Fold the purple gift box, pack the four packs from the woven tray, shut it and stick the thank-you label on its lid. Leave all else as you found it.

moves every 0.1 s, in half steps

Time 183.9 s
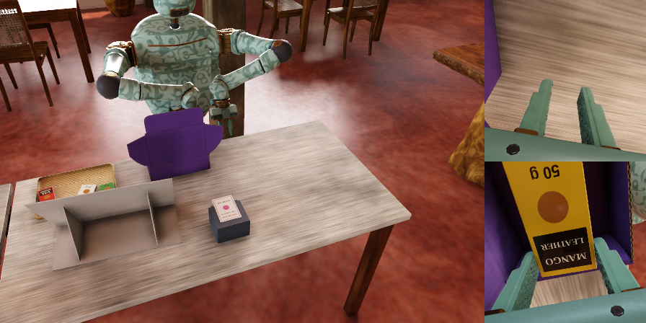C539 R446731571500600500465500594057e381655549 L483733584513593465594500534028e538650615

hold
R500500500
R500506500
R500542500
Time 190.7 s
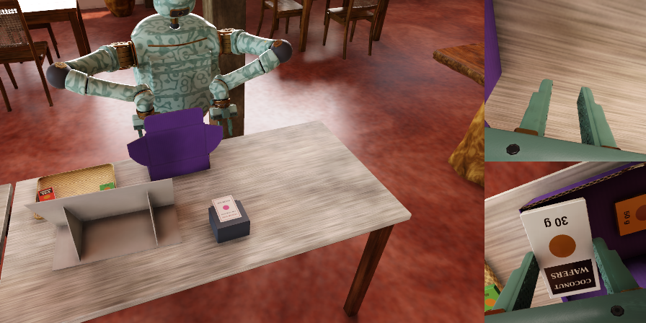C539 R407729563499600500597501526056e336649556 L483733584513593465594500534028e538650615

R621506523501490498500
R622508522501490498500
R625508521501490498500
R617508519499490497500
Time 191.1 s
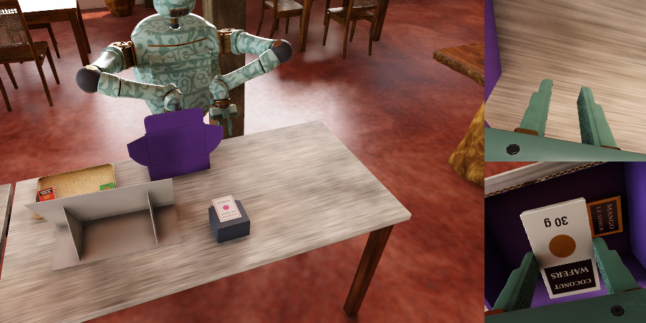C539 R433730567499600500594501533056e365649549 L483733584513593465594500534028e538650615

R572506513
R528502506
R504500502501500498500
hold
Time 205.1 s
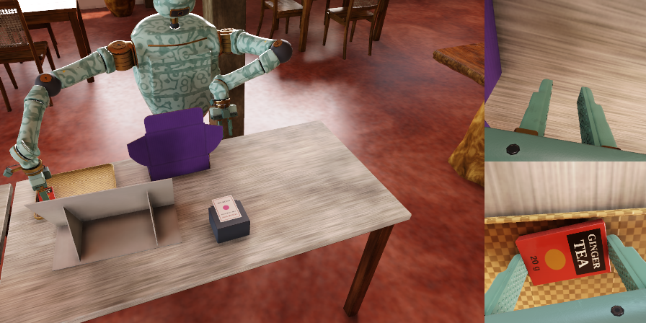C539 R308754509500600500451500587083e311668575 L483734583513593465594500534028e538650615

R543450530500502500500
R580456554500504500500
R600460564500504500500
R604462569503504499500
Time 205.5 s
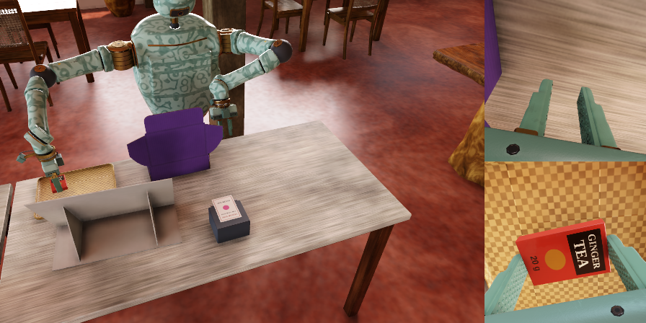C539 R322744518499600499453501588083e304663584 L483733584513593465594500534028e538650615

R604462569503506499500
R604462569503506499500
R602462568504504497500
R602464568504504497500
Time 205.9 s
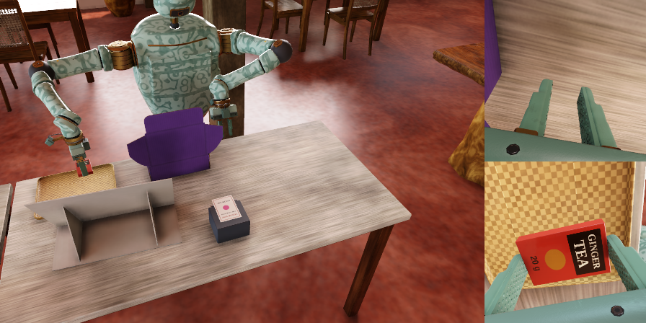C539 R344736532500600499456501590083e301662588 L483733584513593465594500534028e538650615

R605464567503504499500e511492479
R603466566503504499500e521486466
R606470565503504499500e532484453
R608474562503506499500
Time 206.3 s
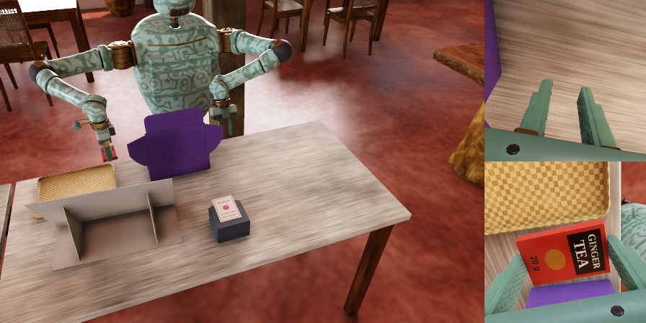C539 R367729545500600499459501591083e305660582 L483734584513593465594500534028e538650615

R611478559
R613484556503504499500
R619498545503506499500
R620514534e612486417
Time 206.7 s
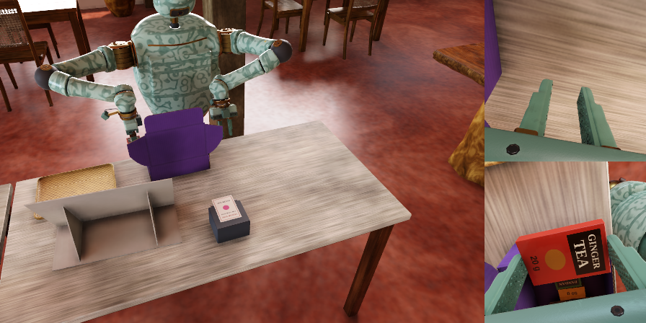C539 R392726556500600500463500593083e321656565 L483733584513593465594500534028e538649615

R620526525501504498500
R615530518501506498500
R573520512
R528508506
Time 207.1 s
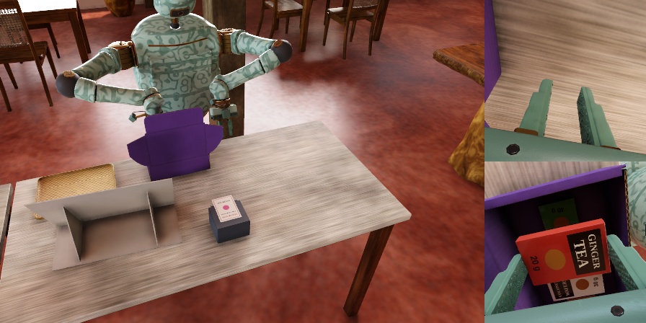C539 R413731560499600500466500594083e344656552 L483734583513593465594500534028e538650615

hold
hold
hold
hold
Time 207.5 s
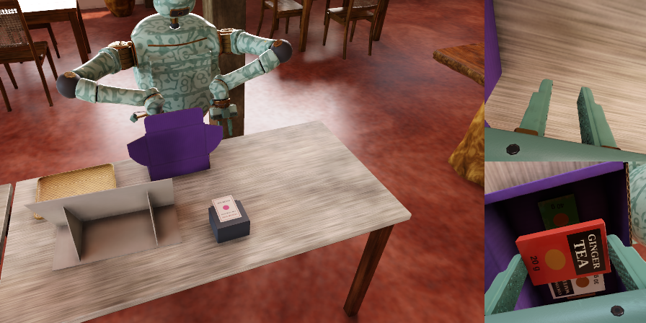C539 R414731560500600500466500594083e344657552 L483733584513593465594500534028e538650615

hold
R500498500
hold
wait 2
R503536499
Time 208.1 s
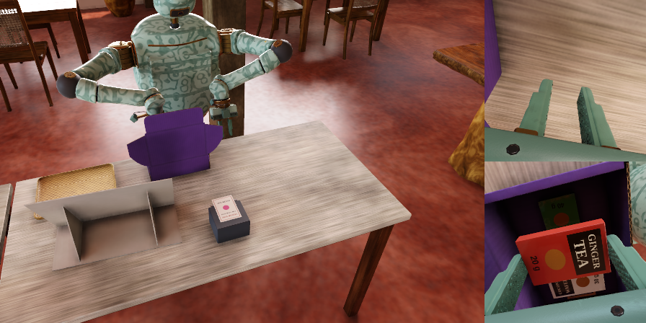C539 R414731560500600500466500594083e344656552 L483733584513593465594500534028e538650616

R504574497
R504588497
R501582498
R499560502
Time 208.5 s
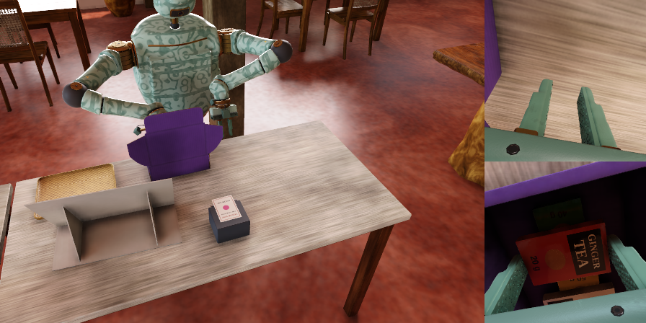C539 R415748559500600501466499594083e347667552 L483733583513593465594500534028e538650615

R499534502498500499510
R500514500500500500507
R500504500
hold
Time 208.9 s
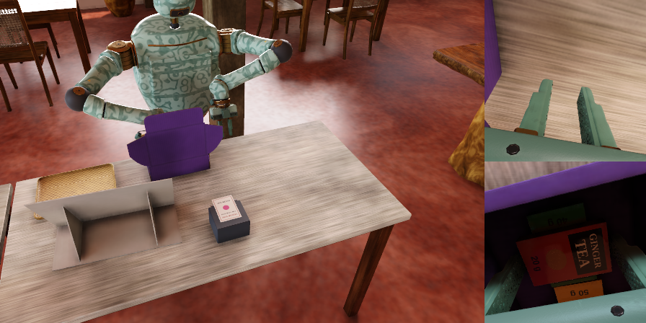C539 R415753559500600500466500594090e348670552 L483733584513593465594500534028e538650615

R499496502 L500498500500500500540
R499472502 L500494500500500500540
R501442503 L500490500500500500537
R506410506 L501490503
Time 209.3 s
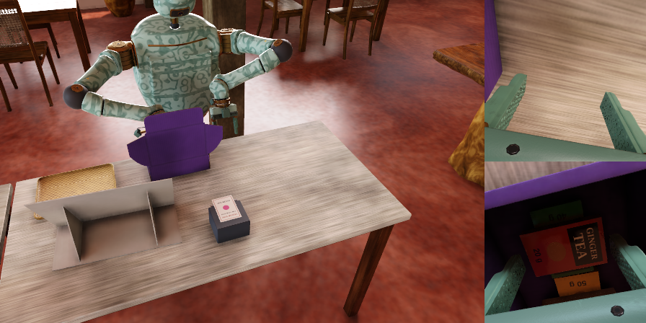C539 R415747559500600500466500594090e347666552 L483732583513593465594500534080e538649616

R514392512500500500460 L501490503
R542402531501500498500 L500490500
R572418552503500495500 L500488500
R590430561503500495500 L502488501
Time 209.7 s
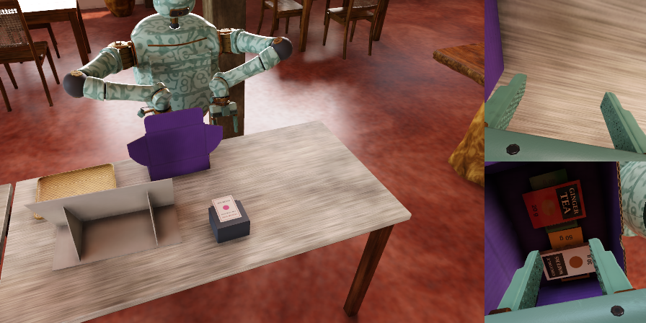C539 R424726565503600500466500594050e353653550 L483730583513593465594500534080e539647616

R592432562504500493500 L502490501
R592426553506500489500 L499490502
R589416541507500486500 L497488501
R582406521509498482500 L498488499
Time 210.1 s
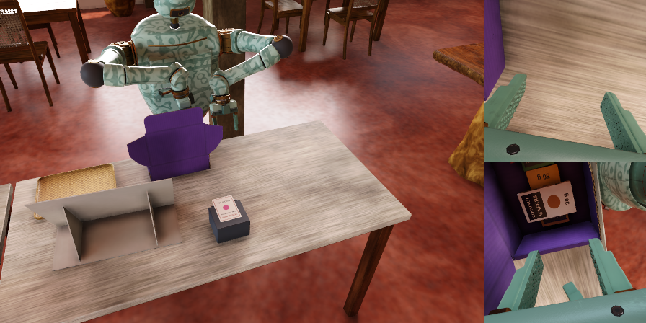C539 R444710576510599504466500594050e371643550 L483728584513593465594500534080e539645617

R576396502509498478500 L500488500
R566390483510500473500 L499490502
R556386466511500470500 L499490502
R544388451513500471500 L500490500
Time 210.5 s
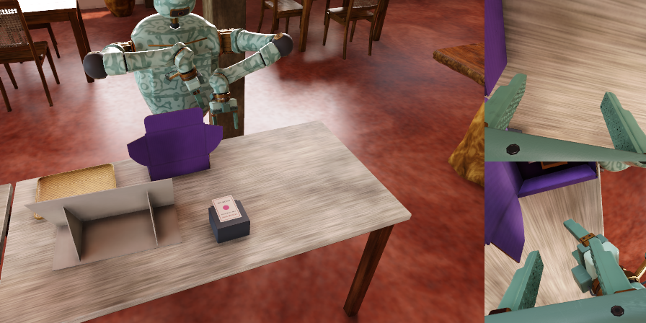C539 R458686573527596511466499594050e372637551 L483726584513593465594500534080e539644618

R532392440513500471500 L500488500
R507408422511500470500 L500488500
R479434407510500473500 L499490502
R450466399506500480500 L497490501
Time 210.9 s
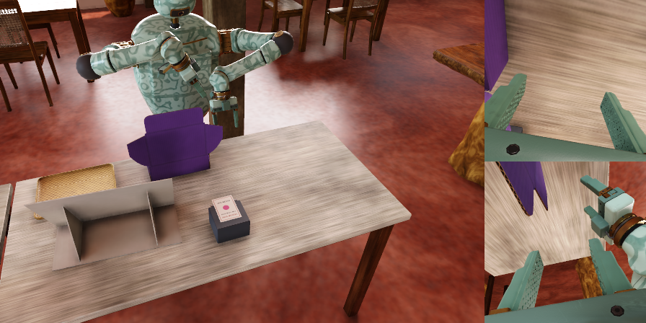C539 R461667557546587519465498594050e365639551 L483724584513593465594500534080e539642618

R429494399504500488500 L500488500
R419508401503502490500 L500488500
R423512410502502492500 L500490500
R452510445
